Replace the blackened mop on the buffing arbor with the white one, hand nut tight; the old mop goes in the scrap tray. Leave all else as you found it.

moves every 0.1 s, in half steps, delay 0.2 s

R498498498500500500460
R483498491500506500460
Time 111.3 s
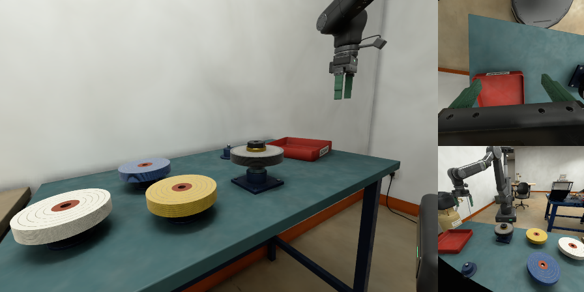C513 R609507424500600500430500428110e608409341

R459496480500514500460
R435496469500524500500
R418500460500530500473
R409508456500534500500
R407510456500534500500
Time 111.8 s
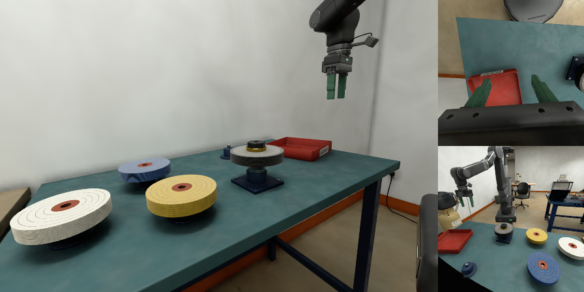C513 R596507419501600500420500441069e605408336

R407512456500534502500
R409514456500534502500
R409514456500534502500
R408516458500534502500
R408518458500534500500
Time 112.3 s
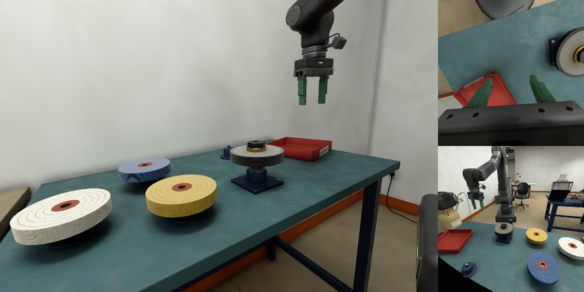C513 R571510407501600500405501469068e600407332

R409520456500534500500
R409520456500534502500
R408522458500534502500
R410526460500532502500
R412530459500532502500
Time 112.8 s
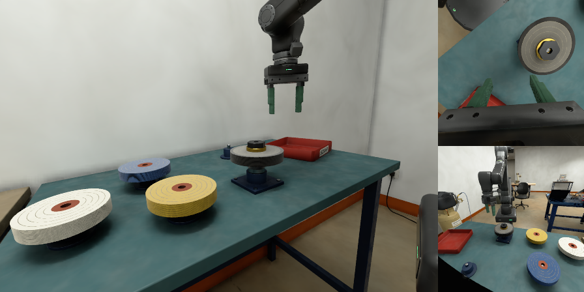C513 R546516396501600500400501501068e592409332

R424534463500528502500
R440538472500522502500
R465530483500514502500
R487514493
hold
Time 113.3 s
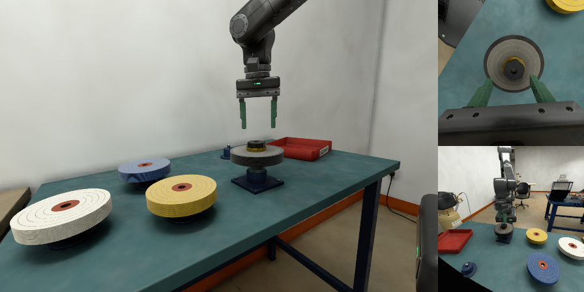C513 R528525388501600500403501523068e580412334

hold
hold
R500498498
hold
R502496498
hold
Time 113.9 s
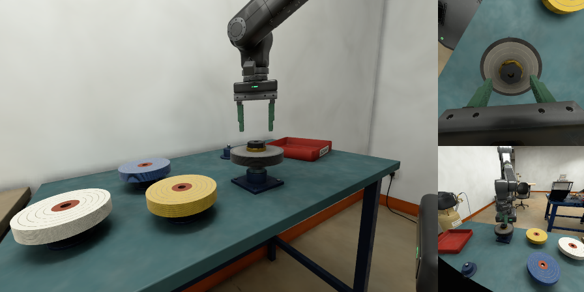C513 R527525388500600500403500524068e580412334

R502498498
hold
hold
R500520498
R500540500
R500550500
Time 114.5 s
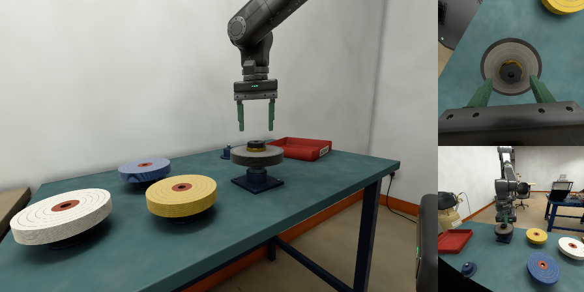C513 R528526388500600500403500524068e579413334

R502546500
R502528498
hold
hold
R502498498500500500460
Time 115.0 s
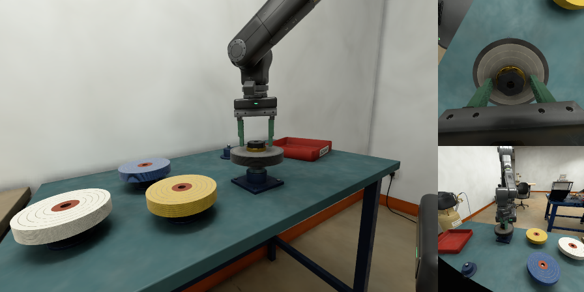C513 R527535388500600500403500524068e575415337

R502498500500500500460
R502498500500500500460
R502500498500500500460
R500500498500500500490
R500500498500500500490
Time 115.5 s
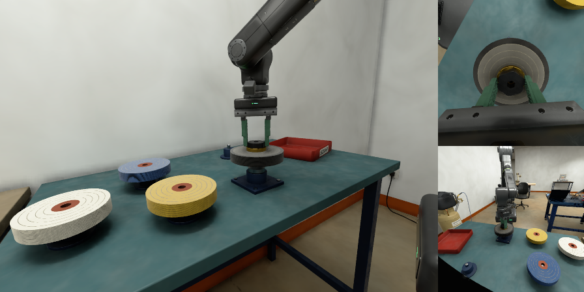C513 R528535388500600500403500524048e575415337

R500500498500500500490
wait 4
R500500498500454500500
R500500498500408500500
R500500498500390500500
R500500498500388500500
R500500498500388500500
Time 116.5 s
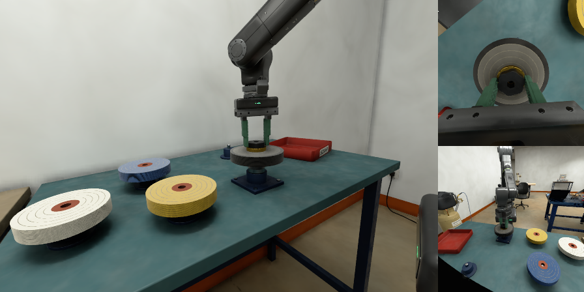C513 R528535388500600500404500471048e575415337

R500500498500388500500
R500500498500388500500
R500500498500388500500
R500500498500388500500
R500500498500388500500
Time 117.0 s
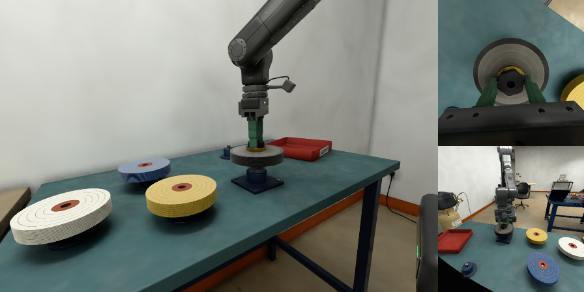C513 R528535388500600500476500403048e575415337

R500500498500388500500
R498500498500390500500
R498500498500388500500
R498500498500388500500
R500500498500388500500
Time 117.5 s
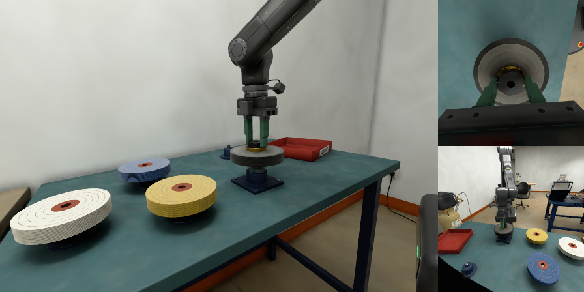C513 R528535388500600500571500430048e575415337

R500500498500388500500
R500500498500388500500
R500500498500388500500
R500500498500388500500
R500500498500396500514
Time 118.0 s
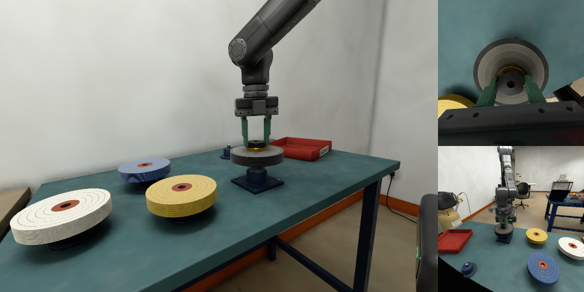C513 R528535388500600500597500525048e575415337

R500500498500436500510
R500500498500476500500
hold
hold
R502498498
